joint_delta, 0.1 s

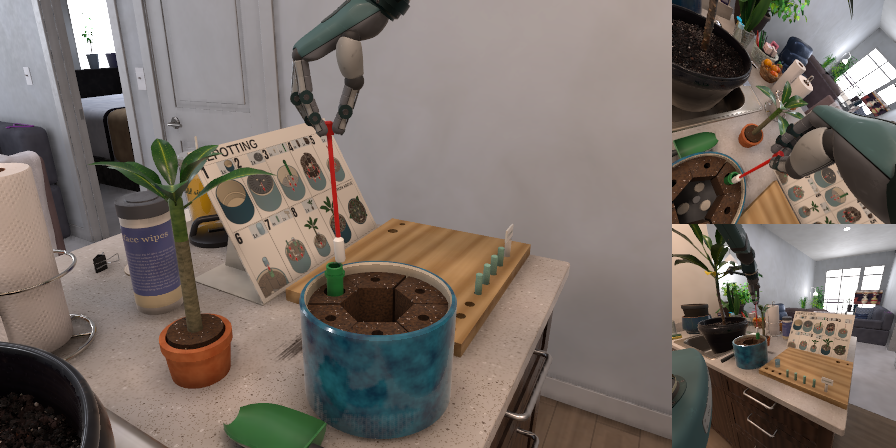R joints -52 20 93 29 0, 424 484 1264, 0 0 -100, 62 78 0, 4, tips 15 36 124, 24 54 126, 6 55 125. Torso joints 790. Base. Camera -84 759 1358, 82 -45 -36, -49 -87 -3

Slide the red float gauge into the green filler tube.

R500500500500500496t501506498i499497499m500497499 B500500500
